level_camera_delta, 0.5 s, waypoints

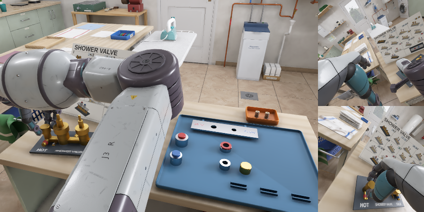R -400 475 663, 1 100 0, 45 0 89, 26, tips 21 35 153, 35 80 155, 8 81 155. L -563 233 647, 0 100 0, -22 0 -98, 119, tips 21 14 152, 30 -130 154, 6 -130 154. Camera 547, 0 51 86, 100 1 0

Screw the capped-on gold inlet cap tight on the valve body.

R501500500500401500504t500498499i500502500m500501499 L500500500
